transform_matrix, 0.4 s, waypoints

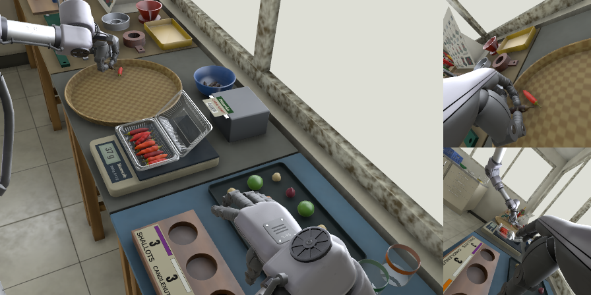R 351 -156 887, 0 50 -86, 0 86 50, 96, tips 15 -12 123, 26 105 124, 5 106 125, -16 106 122, -40 102 103. L 367 617 770, 0 1 -100, -65 -76 0, 1, tips 16 -34 108, 22 -55 110, 5 -43 69, -11 -40 61, -27 -38 56. Base. Camera 108 -492 1432, 39 65 -65, 88 -47 6
right matrix: -1.000 -0.001 -0.001 0.351 -0.001 0.864 0.503 -0.156 0.000 0.503 -0.864 0.887; gripper: 0.096; thumb: 0.015 -0.012 0.123; index: 0.026 0.105 0.124; middle: 0.005 0.106 0.125; ring: -0.016 0.106 0.122; little: -0.040 0.102 0.103
left matrix: 0.758 -0.652 -0.005 0.367 -0.652 -0.758 0.005 0.617 -0.007 -0.001 -1.000 0.770; gripper: 0.001; thumb: 0.016 -0.034 0.108; index: 0.022 -0.055 0.110; middle: 0.005 -0.043 0.069; ring: -0.011 -0.040 0.061; little: -0.027 -0.038 0.056
base: 0.000 0.000 0.000

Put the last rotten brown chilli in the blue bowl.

left matrix: 0.758 -0.652 -0.005 0.372 -0.652 -0.758 0.005 0.614 -0.006 -0.001 -1.000 0.781; gripper: 0.000; thumb: 0.017 -0.037 0.107; index: 0.021 -0.051 0.107; middle: 0.005 -0.043 0.066; ring: -0.011 -0.041 0.058; little: -0.027 -0.039 0.053
